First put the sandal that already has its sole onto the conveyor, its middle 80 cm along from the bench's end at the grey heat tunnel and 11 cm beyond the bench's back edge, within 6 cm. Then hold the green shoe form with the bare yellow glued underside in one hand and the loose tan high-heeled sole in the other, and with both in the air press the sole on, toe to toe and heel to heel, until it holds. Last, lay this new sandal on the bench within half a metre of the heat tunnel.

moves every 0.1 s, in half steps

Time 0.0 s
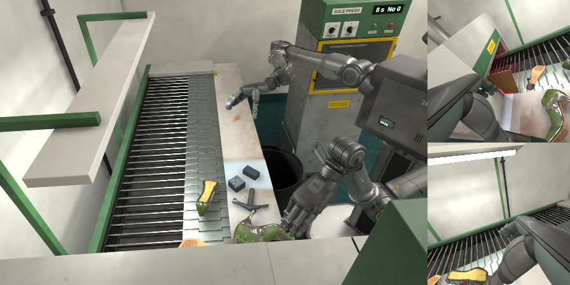C540 R523674520457571444417493555114t518487647i525624648m505625649r485625645l467623622e584647618 L559685387500600500583500555114t518513647i525376648m505376649r485375645l467377622e633697407

R504498500 L504498500
R504500496502498500500t500503501i500496501m500496500r500496500l500497501
R505502490504494502500t500505501i500495501m500495500r500495500l500497502
R505508478508488504500i500495500m500495500r500495500
R506516464514480505500t500504501i500498500m500499500r500496500l500499501 L502498498
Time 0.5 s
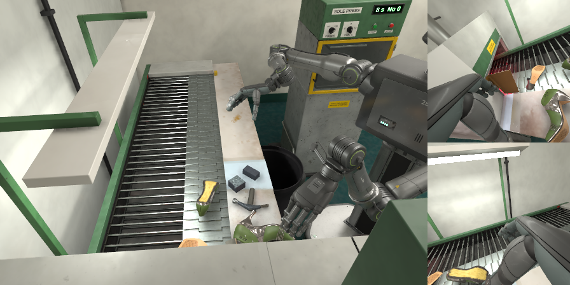C540 R524675518459572445415490551109t518492648i525618649m505620649r485620645l466620624e583651617 L559685387500600500583500555114t518513647i525376648m505376649r485375645l467377622e633697407

R507524448518474507500t500509502i500496501m500497500l500497501
R507532438522468509500t500501500i500499500m500498500l500501500
R510534432524464509500t500504500i500497500l500499500
R510536428526462509500t500512501i500493501m500497500
R512534429525462511500t500498499i500501500m500499500l500503499
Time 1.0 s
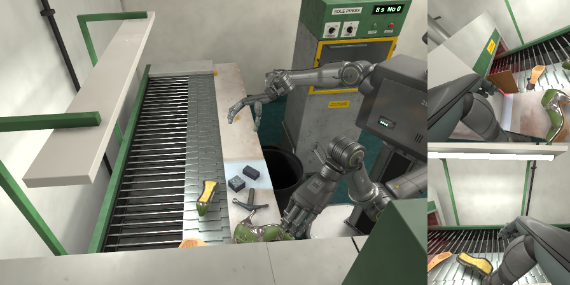C540 R525683504468580449406478525094t518503650i525612650m505616649r485618645l467618625e579681604 L559685387500600500583500555114t518513647i525376648m505376649r485375645l467377622e633697407

R512536429525462511500l501497502
R510534428525462511500i500505499m500501500l501497502
R510536428526462509500l500498501
R510536428526462509500
R512536429526462509500
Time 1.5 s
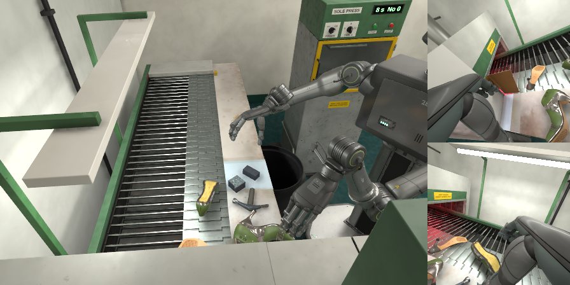C540 R527692489476587457405469491105t518495648i525617649m505617649r485618645l467616626e579704583 L559685387500600500583500555114t518513647i525376648m505376649r485375645l467377622e633697407

R512534429526462509500
R512534429526462509500l500502499
R512534429525462511500
R510536428525462511500
R512536427525462511500
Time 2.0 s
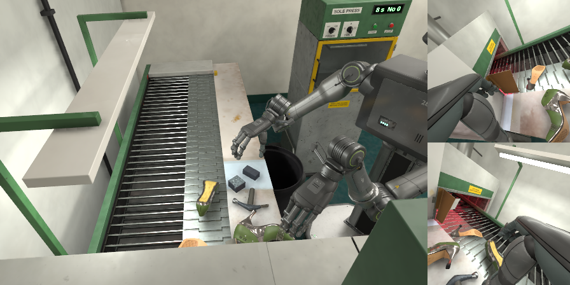C540 R530701473479593469416467458105t518495648i525617649m505617649r485618645l467616626e582719561 L559685387500600500583500555114t518513647i525376648m505376649r485375645l467377622e633697407

R512536427526462509500
R512536425526462509500
R512538423526462509500
R512540421526462509500
R515540419526462509500
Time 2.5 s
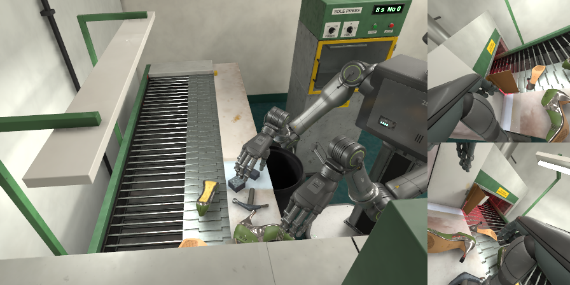C540 R532710457480596482435473429105t518495648i525617649m505617649r485618645l467616626e586727538 L559685387500600500583500555114t518513647i525376648m505376649r485375645l467377622e633697407

R515540417525462511500
R515540415525462511500
R515540415525462511500
R515540415526462509500
R515542417526462509500
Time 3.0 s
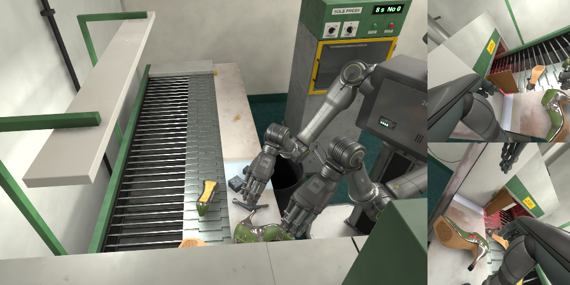C540 R534720438476597495461485409105t518495648i525617649m505617649r485618645l467616626e593729514 L559685387500600500583500555114t518513647i525376648m505376649r485375645l467377622e633697407

R515542417526462509500
R515542417525462511500
R515542415523462511500
R515540417524462509500
R514540421524464509500
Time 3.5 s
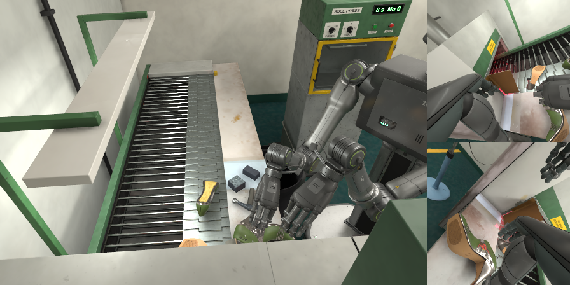C540 R537730420469595506490503401105t518495648i525617649m505617649r485618645l467616626e599726494 L559685387500600500583500555114t518513647i525376648m505376649r485375645l467377622e632697407

R512534431520468509500
R511526445516476507500
R508516464510484505500
R505508482
R504502494502496502500
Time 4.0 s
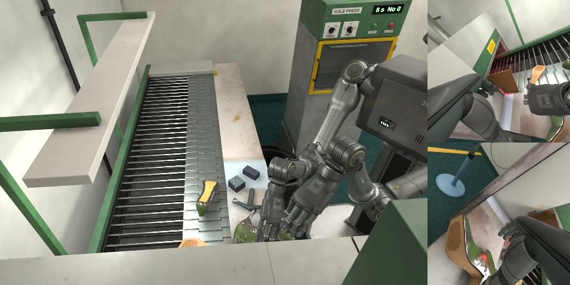C540 R538735411464593510504513401105t518495648i525617649m505617649r485618645l467616626e602722484 L559685387500600500583500555114t518513647i525376648m505376649r485375645l467377622e633697407

hold
hold
R502498500
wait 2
R500504502
R500512502
R498526504
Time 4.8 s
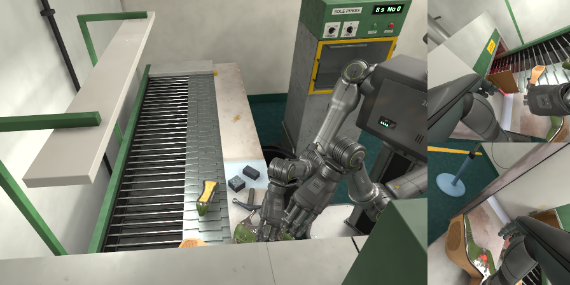C540 R538736411463592510504513401105t518495648i525617649m505617649r485618645l467616626e602722484 L559685387500600500583500555114t518513647i525376648m505376649r485375645l467377622e633697407

R494538504
R492550506
R490556505t500503500i500499500m500498500r500498500l500498501
R490558505t500505500i500496500m500495500r500495500l500496502
R492554506t500505500i500496500r500495500
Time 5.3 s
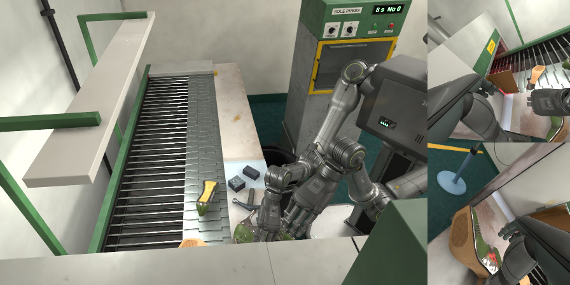C540 R536747411464593511504513401100t518497648i525615649m505615649r485616645l467614627e604725487 L559685387500600500583500555114t518513647i525376648m505376649r485375645l467377622e633697407

R494546504t500504500i500496500m500495500r500495500
R494540504i500496500
R496530502t500509501r500498500
R498522502t500501500i500500499
R500510502t500503500i500499500m500499500
